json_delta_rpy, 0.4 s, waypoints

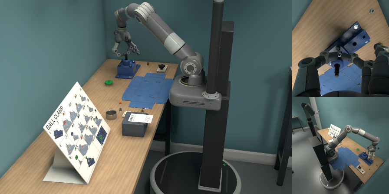R 577 -355 121, 0 -1 -100, -69 -72 0, 7, tips 0 -18 158, 30 106 171, 0 12 160, -30 106 170. Base. Camera -110 1823 953, 21 -87 -45, -97 -23 -1

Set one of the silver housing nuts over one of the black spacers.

{"arm": {"position": {"x": 5.5, "y": 4.1, "z": -10.0}, "rotation": {"roll": 0.4, "pitch": -0.1, "yaw": -0.2}, "grip": 0.00, "thumb": {"thumb_x": 0.0, "thumb_y": 3.1, "thumb_z": -2.1}, "index": {"index_x": 0.0, "index_y": -0.2, "index_z": 0.2}, "middle": {"middle_x": 0.0, "middle_y": -4.7, "middle_z": -2.2}, "ring": {"ring_x": 0.0, "ring_y": 0.9, "ring_z": -0.5}}}
